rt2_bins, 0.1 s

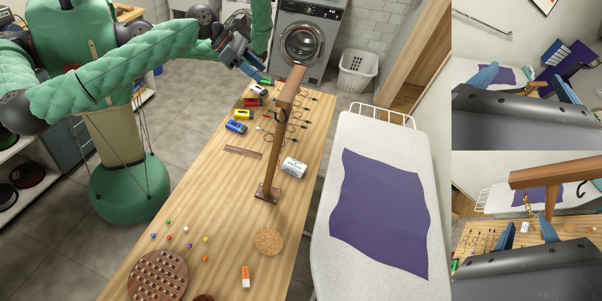R 663 515 468, 47 68 -57, 82 -57 0, 50. L 479 705 690, 97 19 -16, 24 -90 36, 110. Camera 1273 158 860, -64 28 -72, 36 93 4

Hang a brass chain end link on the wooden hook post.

1 128 128 128 128 128 128 140 128 128 128 128 128 128 0
